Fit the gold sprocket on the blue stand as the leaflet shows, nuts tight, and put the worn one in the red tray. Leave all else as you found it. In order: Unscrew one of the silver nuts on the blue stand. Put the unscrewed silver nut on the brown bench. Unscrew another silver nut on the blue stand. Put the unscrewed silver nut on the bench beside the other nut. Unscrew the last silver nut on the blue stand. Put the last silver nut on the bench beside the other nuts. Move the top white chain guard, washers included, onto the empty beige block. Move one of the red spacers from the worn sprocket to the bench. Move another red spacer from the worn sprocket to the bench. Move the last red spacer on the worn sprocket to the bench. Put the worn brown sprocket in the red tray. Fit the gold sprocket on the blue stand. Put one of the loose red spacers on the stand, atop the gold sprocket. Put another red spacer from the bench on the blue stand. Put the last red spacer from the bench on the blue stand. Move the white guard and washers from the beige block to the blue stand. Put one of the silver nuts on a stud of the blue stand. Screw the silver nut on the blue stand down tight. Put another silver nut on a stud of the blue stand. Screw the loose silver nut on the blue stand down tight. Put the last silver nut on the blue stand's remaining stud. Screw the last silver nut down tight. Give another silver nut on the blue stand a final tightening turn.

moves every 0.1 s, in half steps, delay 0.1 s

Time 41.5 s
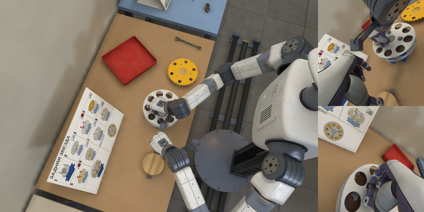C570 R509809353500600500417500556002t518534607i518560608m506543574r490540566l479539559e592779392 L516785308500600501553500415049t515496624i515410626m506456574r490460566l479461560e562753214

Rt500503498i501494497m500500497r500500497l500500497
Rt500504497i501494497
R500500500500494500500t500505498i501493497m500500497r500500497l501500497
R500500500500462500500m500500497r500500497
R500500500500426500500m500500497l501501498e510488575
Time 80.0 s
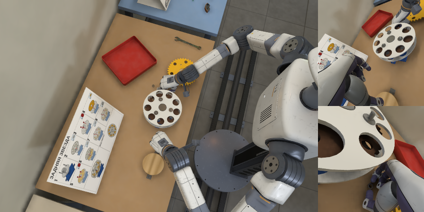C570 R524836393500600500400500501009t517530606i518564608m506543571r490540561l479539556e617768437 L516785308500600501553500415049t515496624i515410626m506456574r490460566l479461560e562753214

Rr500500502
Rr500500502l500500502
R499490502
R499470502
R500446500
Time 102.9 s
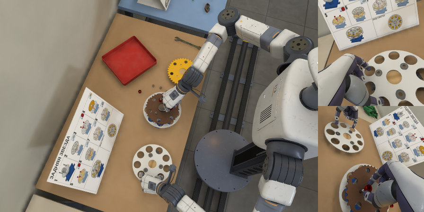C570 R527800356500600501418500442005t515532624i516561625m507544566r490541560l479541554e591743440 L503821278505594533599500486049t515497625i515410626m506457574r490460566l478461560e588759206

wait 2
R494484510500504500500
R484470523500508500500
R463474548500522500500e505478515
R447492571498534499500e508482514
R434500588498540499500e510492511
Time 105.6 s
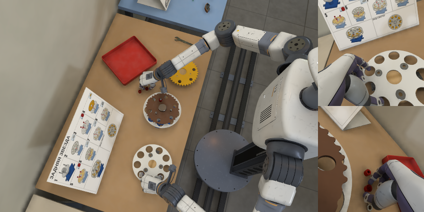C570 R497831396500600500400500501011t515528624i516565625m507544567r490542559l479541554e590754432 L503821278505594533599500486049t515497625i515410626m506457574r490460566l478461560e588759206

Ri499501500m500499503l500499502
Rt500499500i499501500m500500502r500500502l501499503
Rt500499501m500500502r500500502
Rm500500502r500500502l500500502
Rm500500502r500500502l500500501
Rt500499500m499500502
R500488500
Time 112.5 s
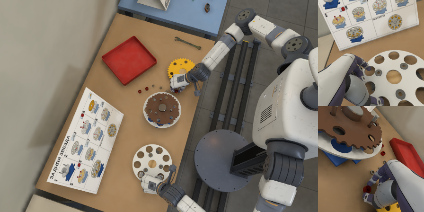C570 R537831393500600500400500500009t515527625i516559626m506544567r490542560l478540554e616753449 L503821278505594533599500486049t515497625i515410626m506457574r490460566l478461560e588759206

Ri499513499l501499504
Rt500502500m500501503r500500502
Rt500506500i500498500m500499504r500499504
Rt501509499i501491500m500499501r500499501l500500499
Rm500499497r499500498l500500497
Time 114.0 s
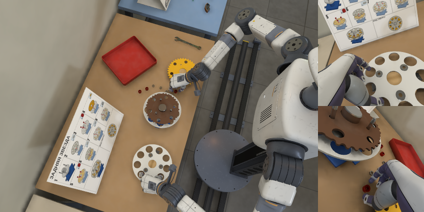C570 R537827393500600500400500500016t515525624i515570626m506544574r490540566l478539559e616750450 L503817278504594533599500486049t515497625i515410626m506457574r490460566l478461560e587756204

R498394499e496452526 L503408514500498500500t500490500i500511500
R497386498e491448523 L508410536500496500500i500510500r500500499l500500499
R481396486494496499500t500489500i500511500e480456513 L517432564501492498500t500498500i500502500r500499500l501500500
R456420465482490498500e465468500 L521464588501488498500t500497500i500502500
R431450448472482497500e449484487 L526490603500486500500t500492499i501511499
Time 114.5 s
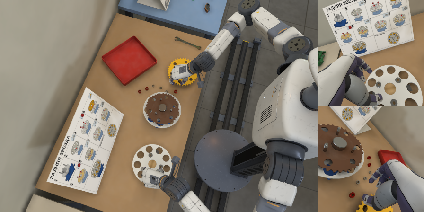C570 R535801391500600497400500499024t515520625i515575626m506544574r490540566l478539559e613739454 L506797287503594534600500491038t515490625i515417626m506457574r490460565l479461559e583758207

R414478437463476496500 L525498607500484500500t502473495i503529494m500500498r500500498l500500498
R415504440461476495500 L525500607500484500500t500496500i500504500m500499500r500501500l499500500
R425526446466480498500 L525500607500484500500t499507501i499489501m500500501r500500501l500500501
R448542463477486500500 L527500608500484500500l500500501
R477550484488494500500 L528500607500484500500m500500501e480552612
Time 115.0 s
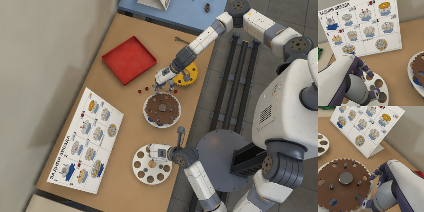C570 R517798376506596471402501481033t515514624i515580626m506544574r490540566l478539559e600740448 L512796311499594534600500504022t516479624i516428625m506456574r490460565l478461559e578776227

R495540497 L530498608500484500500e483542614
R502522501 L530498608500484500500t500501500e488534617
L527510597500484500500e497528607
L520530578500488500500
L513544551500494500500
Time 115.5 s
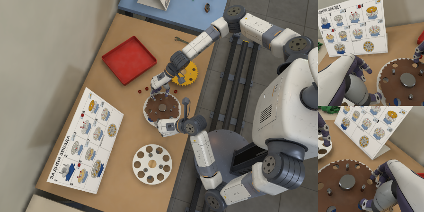C570 R514805374508594467402500479033t514514624i515580626m506544574r490540566l478539559e598744445 L519796338494594533598500518033t515486625i515420625m506456574r490460566l479461560e575786256

L505546522500498500500
L502536504
L501518498
hold
hold
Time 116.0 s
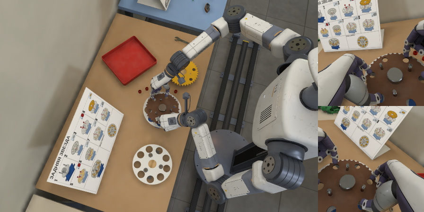C570 R514805374507594467402500479033t514514624i515580626m506544574r490540566l478539559e598744445 L520806345493594533598500521033t515486625i515420625m506456575r490460566l479461560e578789261

R502514501 L498514503
R504526500 L497528505
R503530499 L498530503
R502526501 L500524500
R500516500 L501516498
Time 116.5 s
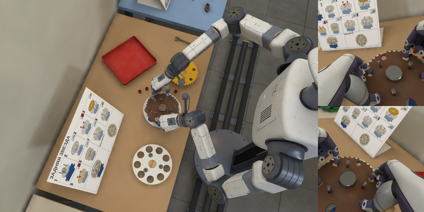C570 R514810374507594467402500479033t514514624i515580626m506544574r490540566l478539559e599746444 L520810346493594533598500521033t515486625i515420625m506456575r490460566l479461560e580789261

hold
hold
Rt500506500i500495500 Lt500495500i500505500
hold
Ri500495500 Lt500495500i500505500
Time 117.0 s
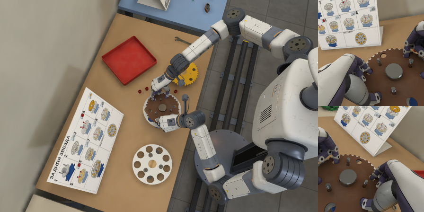C570 R514812374507594467402500479029t515517625i515578626m506544574r490540566l478539559e599747444 L520812345493594533598500521030t515484625i515423625m506456575r490460566l479461560e580789261

Rt500501500 Lt500500499i500501500
Rt500505499i501493499r500500499 Lt500496499i500504500m500500499r500500499
Rt500509498i501489498m500500497r500500497l501501498 Lt500492499i500508499m500500497r500500497l500500498
R500498500t500512498i501487498l501501497 L499498502t500488498i501511498l501500497
R500486500i501489498m500500497r500500497 L500486500m500500497r500500497e492496502
R500474500t500512498i501488498m500500497r500500497l501500498 L500474500t500488498i501511498m500500497r500500497l501499497e489496503
R499466502m500500497r500500497l501500498 L500466500m500500497e488496504
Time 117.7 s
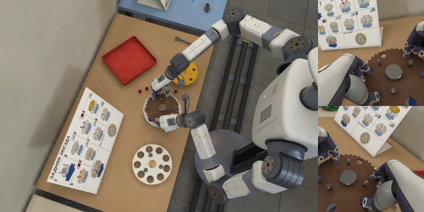C570 R514809374507594467402500479025t515519624i515574625m506544570r490540562l479540556e599746444 L520809346493594533598500521025t515481624i515426625m506456570r490460562l479461556e579789261

R502466501m500500497r500500497l500500498 L500466500m500500497r500500497l500500498e489498507
R500466500 L500466500m500500497r500500497l500500498e489498507
R500468500m500500497r500501497l500500498 L500468500e490498508
R499480502 L501480498500498500500t501488498m500500497r499499497l500499498e494498506
hold
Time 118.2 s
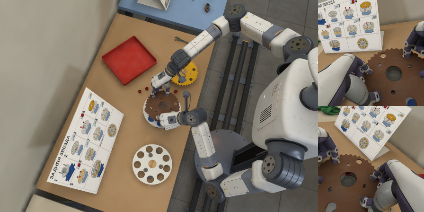C570 R514802374507594467402500479025t515519624i515574625m507544566r490540558l479540553e599743446 L520802346493594533598500521025t515481624i515426625m506456566r491460559l479460553e577788263

Rm500501498r499501498l500501499
Lm500499498r500499499l500499499
hold
R504490500500506500500m500501499r500502499l500501499 L497490498500506500500
R509474501500516500500 L492474497500516500500r500499499
R515460502500524500500 L487460499500526500500
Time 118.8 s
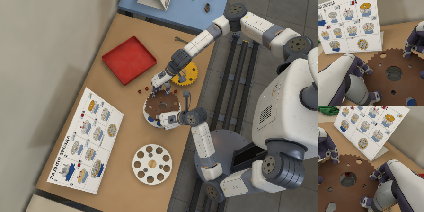C570 R515800374506594466402500481025t515519624i515574625m506545563r490542556l478541551e599743446 L520801346494594533598500519026t515481624i515426625m506455563r490458556l478458551e576788263

R518454502500528500500 L485452498500530500500
R518452502500532500500e513492510 L482450498500532500500
R517450499500532500500 L482450498502532501500
R517448499500532500500 L483450501500532500500
R518450497501532498500 L483450501500532500500
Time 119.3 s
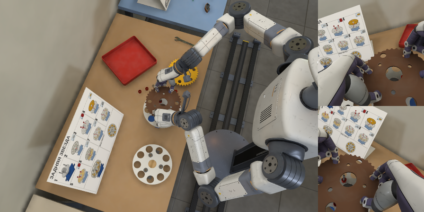C570 R518788374497594466400500508025t515519624i515574625m506546563r490543556l478542551e603741449 L516789345503594534600500492026t515481624i515426625m506455563r490458556l478458551e567783258

R515454498501530498500 L485452502500530500500
R514460497500526500500 L486460503500526500500
R510472499500520500500 L489472503500520500500
R506486499 L494486501
hold
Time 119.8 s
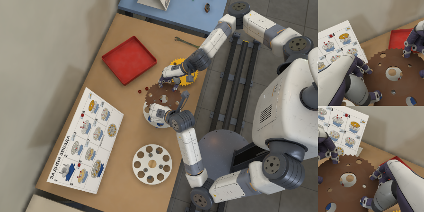C570 R522779374490594467405500530025t515519624i515574625m506546563r490543556l478542551e602741448 L513779346510594532595500470026t516481624i515426625m506455563r490458556l478458551e558777257

hold
hold
B500497500
B500488500
B499475500
L503498507500500500500 B499461500
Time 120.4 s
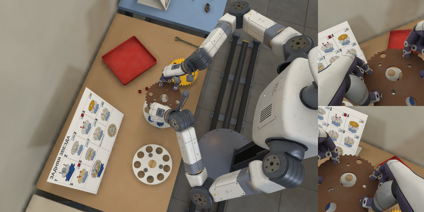C570 R522779376490594468405500530025t515519624i515574625m506546563r490543556l478542551e602741450 L513779348510594533595500470026t515481624i515426625m506455563r490458556l478458551e558777258

B500450500
B500442500
B499438500
B499438501
L500498496 B500439501
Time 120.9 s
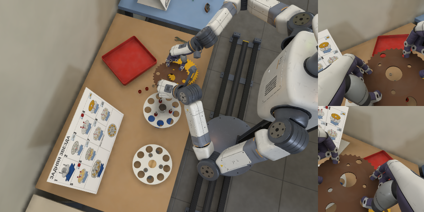C570 R532779405490594467405500530025t515519624i515574625m506546563r490543556l478542551e610741475 L523779377510594532595500470026t515481624i515426625m506455563r490458556l478458551e567777284

B500443500
B499451500
B499461500
B500473500
B500486500
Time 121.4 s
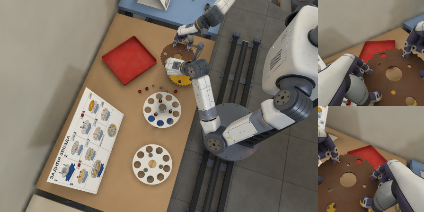C570 R540779430490594467405500530025t515519624i515574625m506546563r490543556l478542551e619741503 L531779403510594532595500470026t515481624i515426625m506455563r490458556l478458551e576777311

hold
hold
hold
hold
hold
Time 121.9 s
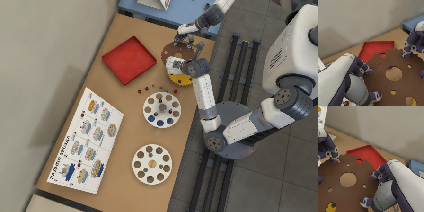C570 R540779431490594468405500530025t515519624i515574625m506546563r490543556l478542551e620741506 L531779403510594533595500470026t515481624i515426625m506455563r490458556l478458551e576777314

R501500503 L501500503 B500500500
R500508500e500508500 L500508500e500508500
R499520497e500520500 L499520497e500520500
R501534498e500534500 L499534497e500534500
R502546501e500544500 L500546500e501542498
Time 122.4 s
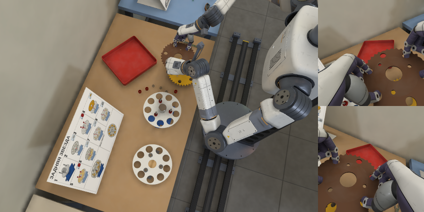C570 R540783431490594468405500530025t515519624i515574625m506546563r490543556l478542551e620745506 L531783403510594533595500470026t515481624i515426625m506455563r490458556l478458551e577781314

R501556503e503550499 L502556501e505548496
R500552500e503548499 L500552500e504548498
R500544500e500544500 L498544499e500544500
R501540498e500542500 L499540497e499544502
R500540500e500544500 L500540500e499544502
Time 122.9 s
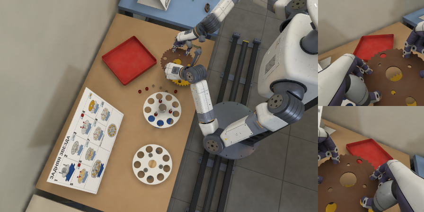C570 R540795431490594467405500530025t515519624i515574625m506546563r490543556l478542551e620755505 L531795404510594533595500470026t515481624i515426625m506455563r490458556l478458551e577790313

R500544500e500544500 L502544501e500544500
R499542502e500542500 L500542500e498542499
R500542500e502544501 L501544498e500544500
R500540500e500542500 L500540500e499544502
R502542501e500542500 L500540500t499489498i501512498e499542502
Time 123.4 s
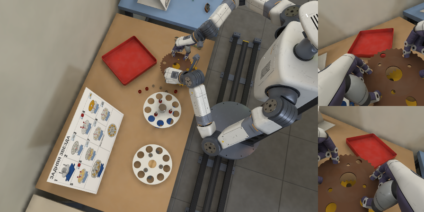C570 R540806431490594467405500530025t515519624i515574625m506546563r490543556l478542551e620767505 L531806403510594533595500470026t515481624i515426625m506455563r490458556l478458551e577802313

R502540501e500540500 L500538500e497540501
R502532501e499538502 L500532500e494540501
R500520500e497526501 L501520498e493530503
hold
hold
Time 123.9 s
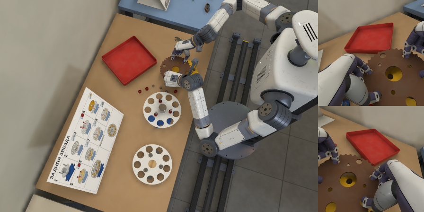C570 R540814431490594467405500530025t515519624i515574625m506546563r490543556l478542551e620776506 L531814404510594533595500470026t515481624i515426625m506455563r490458556l478458551e577812314

hold
R502500501t502512498
hold
R497500501 L497500501
R482500506 L482500506
R464500513 L462500512
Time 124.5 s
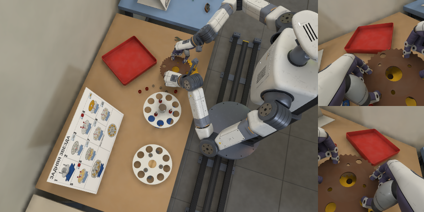C570 R540814431490594467405500530025t516519624i515574625m506546563r490543556l478542551e620776506 L531814404510594533595500470026t515481624i515426625m506455563r490458556l478458551e576812314

R437502522 L438502520
R418504527 L419504525
R406504531 L407504529
R403502532e456486475 L400502532
R402502533 L400502532
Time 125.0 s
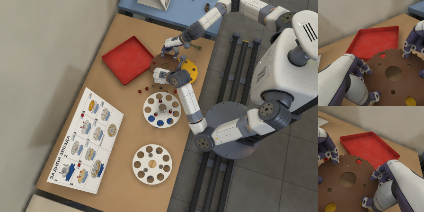C570 R523814436491594467405501530025t516519624i515574625m506546563r490543556l478542551e613776502 L515814409511594532595500470026t515481624i515426625m506455563r490458556l478458551e570808321

R399502534 L398502531
R399504534 L398502531t501489499
R400504532 L398502531
R402502533 L400502532
R402504533 L400504532
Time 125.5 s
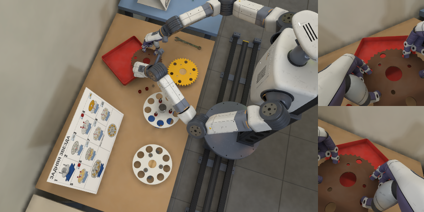C570 R495816446491594467405501530025t516519624i515574625m506546563r490543556l478542551e597772489 L486816418511594532595499469026t515481624i515426625m506455563r490458556l478458551e557794338

R406514531e441482428 L406516531
R419532525e445486421 L418532527
R450546516 L450546516
R481554507 L480552506
R499546502 L497544501
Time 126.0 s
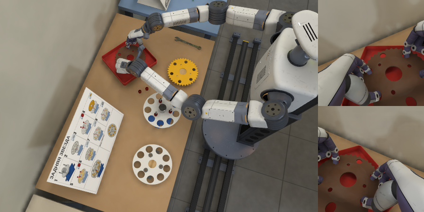C570 R476823452491594467405501530025t516519624i515574625m506546563r490543556l478542551e586771473 L468823425511594532595499469026t515481625i515426625m506455563r490458556l478458551e552781353

R500532500 L501530498
R500520500 L499520497
R501518498t500510499i501491499 L499518497t500491499i501509499
R500512500t500504500i500496500 L500512500t500497500i500504500
Rt500499500i500501500 Lt500501500i500499500
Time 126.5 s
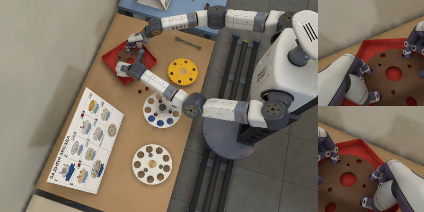C570 R476830452490594467405500530026t516519624i515574626m506546563r490543556l478542551e586773471 L468830425510594533595500470026t515481625i515426625m506455563r490458556l478458551e553782353

Rt500497500i500503500 Lt500503500i500497500
Rt500495500i500505500 Lt500505500i500496500
Ri500504500 Lt500505500
hold
Ri500503500 Lt499504500
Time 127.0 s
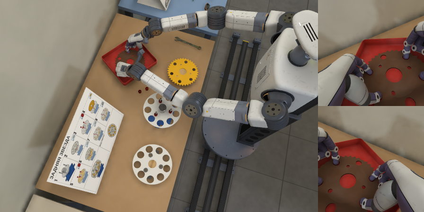C570 R476830452490594467405500530032t516515625i515578626m506546563r490543556l478542551e586773471 L468830425510594533595500470031t515484625i515421626m506455563r490458556l478458551e553782354

Rt500498500
hold
Lt499503500
hold
Rt499499499 Lt499503500
hold
R500492500i499501499 L500492500
R500472500t500501500 L500472500t499503500
R506446499m500499502r500499502l500499501 L506444499
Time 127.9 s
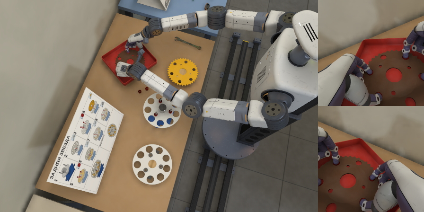C570 R476829452490594467405500530035t515513624i515580625m506546563r490543556l478542551e586773471 L468829425511594532595500470035t515488625i515421626m506455563r490458556l478458551e553782353

R519424495500498500500i500499501m500498506r500498504l501498503 L522420495500498500500t500499500m500501505r500502503l500501503
R543424491500494500500m500498507r500497505l501498505e530478566 L547424489500494500500t500498500m500500506r500502506e503530450
R570446482500486500500m500499507r500499506e546490578 L578450485500488500500m500500506r500501505l501503504
R592476477498478499500m500500505e559504579 L598478478500482500500m500500506r500500503l501502503
R603494474498474499500r500500504l500500502e563512572 L609494476500480500500t500499500i500499500m500501505r500500502l501501503e536564438
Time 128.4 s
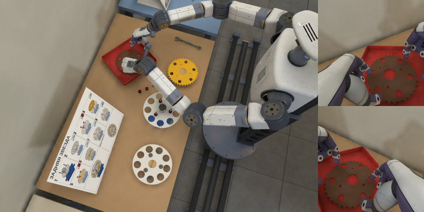C570 R487814449491594467403500524033t515514624i514580626m506543571r490540562l479539556e592769484 L479814422508594533597501476034t515487625i515421626m506456569r490459561l479461555e554789344

R607500475498474499500m500500502r500500502e565512566 L612500475501480498500r500500502e538556443
R608502473499474497500r500500502l500500502e565508559 L614502476499480497500r500500502l500500502
R607500472499474497500 L614500476499480497500m500500501r500500502l500500502
R607502472498474499500l501500502 L615502477499480497500r500500502
R608502473498474499500 L615502475498480499500r500500502l500500501
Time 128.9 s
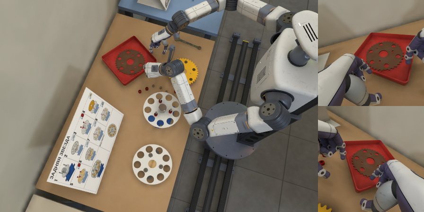C570 R514813442499594466400500502033t515514624i514580626m506543574r490541566l478539558e609772500 L507813415501594534600501494034t515487625i515420626m506457574r490459564l479461559e565804331

R607502472498474499500 L614502476498480499500
R601504473498474499500 L612502475498480499500
R596516475499476497500e551496527 L614502476501478498500e544532497
R575526481501482498500 L610504479501480498500
R545536488500490500500 L600514479498482499500
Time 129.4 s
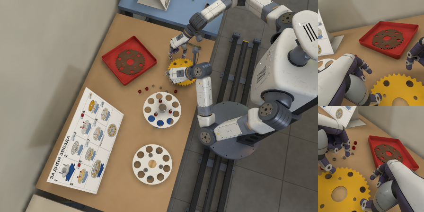C570 R540815436506594467402500482033t515514624i514580626m506543574r490541566l479539560e624772510 L536813409495594535599501513034t515487625i515420626m506457574r490460566l478461559e577814327

R518536494498496499500 L582526482498486499500
R503522499 L547538492
L521538497499498497500
L506524499
hold
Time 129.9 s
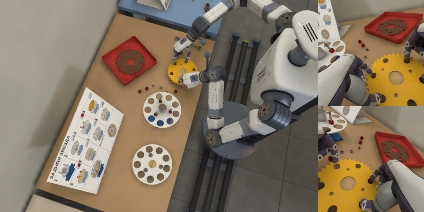C570 R544821435508594467402500479033t515514624i514580626m506543574r490541566l479539560e628774511 L550820406493594534598500521034t515487625i515420626m506457574r490460566l478461559e587820325

R500500500
hold
R500502500 L499502502
R500512500 L500512504e497498498
R499524502 L499524509
R499530502 L497530508
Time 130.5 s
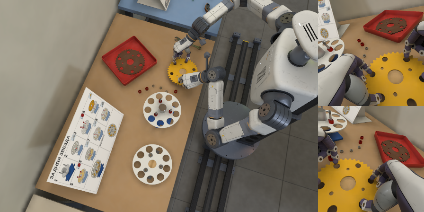C570 R544822435508594466402500479033t515514624i514580626m506543574r490541566l479539560e628774510 L550822406493594533598500521034t515487625i515420626m506457574r490460566l478461559e588820325

R499528502 L498528503
R500516500 L500518500
hold
hold
Rt500503501i501496500 Lt500496500i500504500
Rt500505501i501494500 Lt500495500i500505500
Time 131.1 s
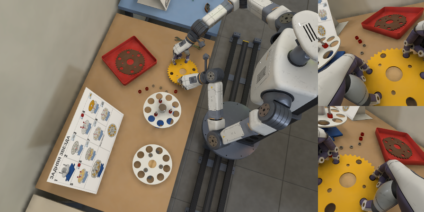C570 R544827435508594466402500479032t515514624i515580626m506543574r490541566l479539560e628777510 L550827407493594533598500521033t515486625i515420626m506457574r490460566l478461559e589821323

Ri500494499 Lt500495500i500505500
Rt500505500i500494500 Lt500495500i500506500
R500502500t500501499i500497499 Lt500500499i500501500
Rt500506499i501493499m500500499r500500499l500500499 Lt500496499i501505499m500500499r500500499
Rt500510498i501489498m500500497r500500497l500500497 Lt500491498i501509498m500500497r500500497l501499498
Rt500512498i501488498 Lt501488499i501512498
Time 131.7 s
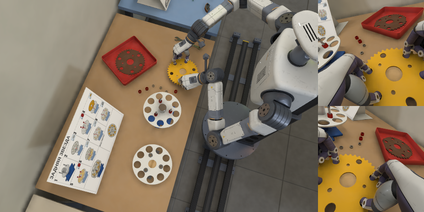C570 R544827435508594466402500479026t516517624i515574625m506543574r490541566l479539559e628777510 L550827407493594533598500521027t515483624i515425626m506457574r490459566l478461559e589821323

Rt500512498m500500497r500500497l501500497 Lm500500497r500500497l501499497
R500492500t500512498i501488498m500500497r500500497l501501498 L500492500t501488498i501511498m500500497r500500497
R500482500m500500497l501501498 L500482500i501512498m500500497r500500497l500500498
R500474500m500500497r500500497l500500498 L500474500m500500497r500500497l500500498
R500474500 L501474498
